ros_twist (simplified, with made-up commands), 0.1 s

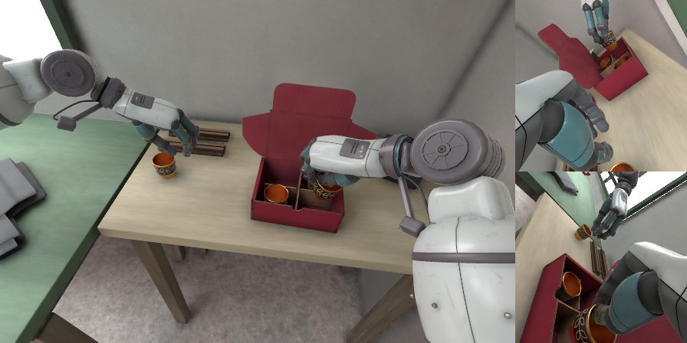R 659 -154 131, 41 20 -89, 6 97 24, 0, tips 21 51 153, 28 67 154, 6 67 154. L 649 183 101, 24 -14 -96, -32 92 -22, 17, tips 21 -39 154, 30 -77 154, 5 -77 154. Base. Camera 251 -167 522, 67 24 -70, 37 -93 3

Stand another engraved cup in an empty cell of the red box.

right_twist: {linear: {x: 0.000, y: 0.000, z: 0.000}, angular: {x: 0.00, y: 0.00, z: 0.00}}
right_gripper: {position: 0.000}
right_thumb: {thumb_x: 0.000, thumb_y: 0.000, thumb_z: 0.000}
right_index: {index_x: 0.000, index_y: 0.000, index_z: 0.000}
right_middle: {middle_x: 0.000, middle_y: 0.000, middle_z: 0.000}
left_twist: {linear: {x: -0.010, y: 0.063, z: -0.016}, angular: {x: 0.07, y: -0.17, z: -0.01}}
left_gripper: {position: 0.017}
left_thumb: {thumb_x: 0.000, thumb_y: 0.000, thumb_z: 0.000}
left_index: {index_x: 0.000, index_y: 0.000, index_z: 0.000}
left_middle: {middle_x: 0.000, middle_y: 0.000, middle_z: 0.000}
cmd_vel: {linear: {x: 0.000, y: 0.000}, angular: {z: 0.00}}
